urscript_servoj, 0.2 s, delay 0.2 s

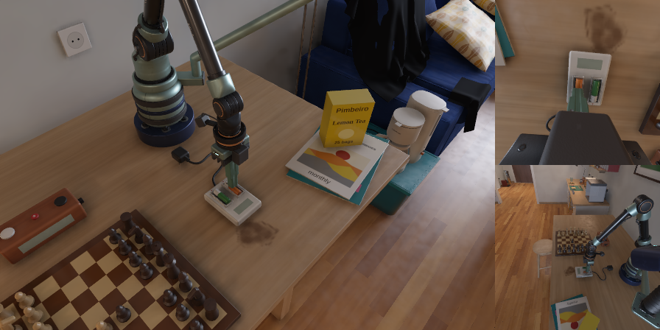R joints -38 21 127 32 -7, 264 207 51, 0 0 -100, 71 -71 0, 0. Camera 822 240 710, -68 0 -73, 2 100 -1
servoj([-0.6643, 0.3667, 2.2159, 0.5598, -0.1201])
rq_move(255)

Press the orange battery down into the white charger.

servoj([-0.6642, 0.4119, 2.2136, 0.5173, -0.1202])
rq_move(254)
